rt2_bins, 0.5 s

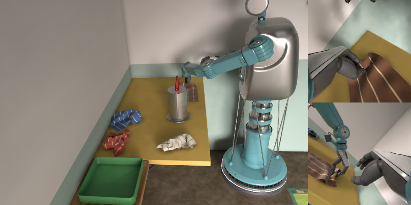R 406 -204 141, 66 12 -74, 73 14 67, 37, tips 15 21 124, 21 73 125, 4 73 125. L 526 -138 18, 7 -4 -100, -22 97 -6, 0, tips 15 -42 122, 20 -57 124, 4 -56 124. Base. Camera 156 1593 865, 31 -82 -48, -95 -31 -8

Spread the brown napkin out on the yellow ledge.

0 128 128 128 128 128 128 155 128 128 128 128 128 128 128 128 128 127 132 153 128 128 128 255 128 128 128 128 128 128 128 128 128 128 128 128
